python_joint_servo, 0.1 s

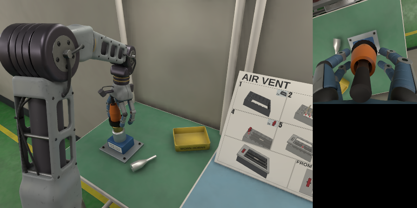R joints -20 13 105 7 72 -59, 727 178 151, -21 5 -98, 24 97 0, 68, tips 19 -42 147, 18 42 147, -18 41 147, -18 -41 146. Torso joints 216. Camera 241 -374 684, 66 50 -55, 57 -82 -6
arm.servo_j([-0.347, 0.235, 1.830, 0.121, 1.258, -1.026])
arm.gripper.move(0.068)
arm.move_thumb(0.019, -0.042, 0.147)
arm.move_index(0.018, 0.042, 0.147)
arm.move_middle(-0.018, 0.041, 0.147)
arm.move_ring(-0.018, -0.041, 0.146)
torso.move(0.216)

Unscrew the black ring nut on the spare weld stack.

arm.servo_j([-0.295, 0.179, 1.907, 0.198, 1.174, -0.611])
arm.move_index(0.018, 0.043, 0.147)
arm.move_ring(-0.018, -0.042, 0.147)
